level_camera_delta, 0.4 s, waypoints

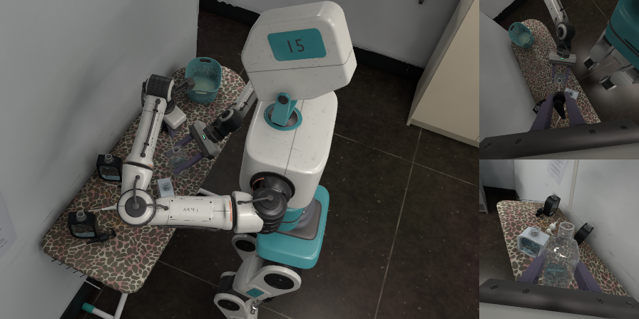R -95 1394 1077, -74 61 -28, -50 -23 83, 61. L -100 1113 987, 4 94 33, 72 20 -66, 29. Base. Camera 2207, 8 78 62, 100 -10 0

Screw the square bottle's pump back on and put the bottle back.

R493501509506498500492 L503500508500500500471 B500500500
